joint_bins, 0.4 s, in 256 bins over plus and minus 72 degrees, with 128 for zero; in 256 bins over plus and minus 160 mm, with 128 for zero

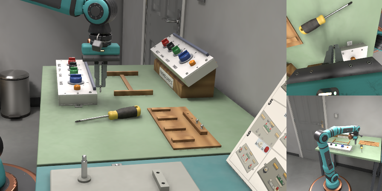R joints 8 -13 114 0 78 -116, 520 -61 88, 1 0 -100, -95 -32 -1, 7. Base. Camera 774 -1249 448, -10 95 -31, 99 11 4

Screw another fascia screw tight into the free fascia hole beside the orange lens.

127 115 138 128 132 73 0 128 128 128
